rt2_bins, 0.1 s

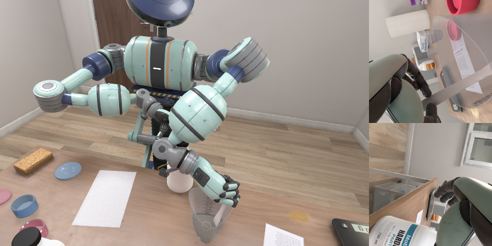R 347 152 874, 77 40 -50, -46 89 0, 96, tips 15 -23 117, 21 116 118, 4 117 120, -13 117 115. L 535 369 906, -49 76 -43, -84 -54 2, 4, tips 18 -33 106, 19 -59 108, 6 -45 63, -10 -42 56. Camera 943 304 1348, -83 -17 -53, -23 97 5

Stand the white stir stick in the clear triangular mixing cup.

0 128 128 128 128 128 128 1 128 128 128 128 128 128 128 128 128 128 128 128 128 128 126 128 128 128 254 128 128 128 128 128 128 128 128 128 128 128 128
